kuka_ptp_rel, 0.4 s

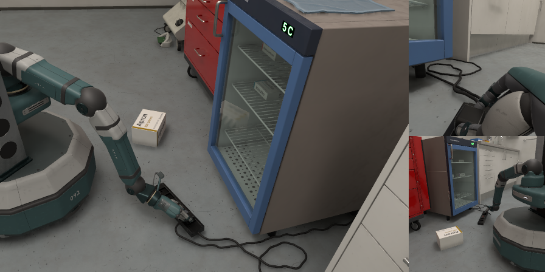R joints 84 95 66 -45 46, 163 -681 62, 48 -49 -73, -49 -84 24, 12, tips 21 32 124, 14 74 124, 6 45 63. Torso joints 87. Camera -607 -1025 1103, 74 30 -61, 43 -90 9

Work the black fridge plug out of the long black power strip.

PTP_REL {A1 0.02, A2 -2.50, A3 0.66, A4 5.57, A5 1.39}
GRIP(0.0)
SET_thumb({thumb_x -1.2, thumb_y -1.2, thumb_z 0.7})
